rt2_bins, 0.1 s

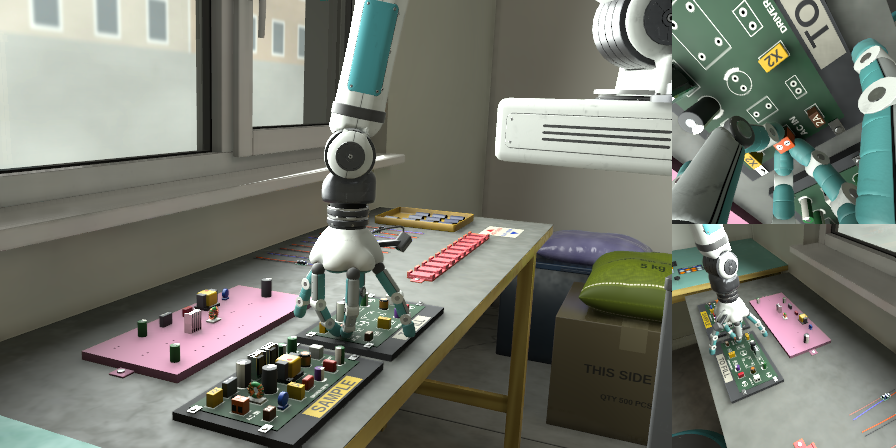R 354 275 17, 0 0 -100, -29 96 0, 10, tips 0 -13 146, 89 -29 145, 7 11 146, -8 10 147, -90 -29 145. Camera -272 999 348, 66 -73 -18, -74 -67 3

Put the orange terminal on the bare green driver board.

0 128 128 128 128 128 128 255 128 123 131 128 128 128 130 131 130 126 133 131 128 128 128
